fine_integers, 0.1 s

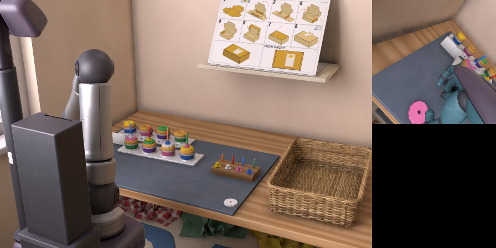R 375 298 46, 1 0 -100, 96 28 1, 31, tips 16 15 107, 16 78 108, 6 44 74, -10 40 66, -21 39 59. Camera -892 -821 830, 81 46 -37, 49 -87 -2
37518,29770,4644,18794,25108,72,3081,1615,1520,10741,1583,7824,10768,642,4377,7423,-954,4008,6563,-2103,3945,5943

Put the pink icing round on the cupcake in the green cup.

34962,29405,3686,18810,25143,-10,3059,1609,1514,10741,1554,7754,10776,644,4381,7357,-958,4049,6584,-2164,3948,5958
